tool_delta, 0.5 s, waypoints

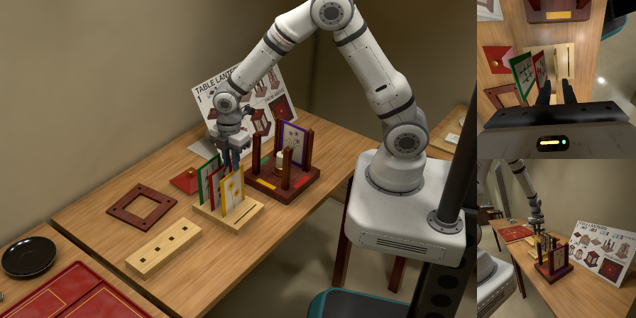R -17 1001 1273, 4 100 -4, 79 -6 -61, 22. Base. Camera 1193, 0 61 79, 100 0 0

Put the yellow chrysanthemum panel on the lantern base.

R500500551500500500500 B500500500
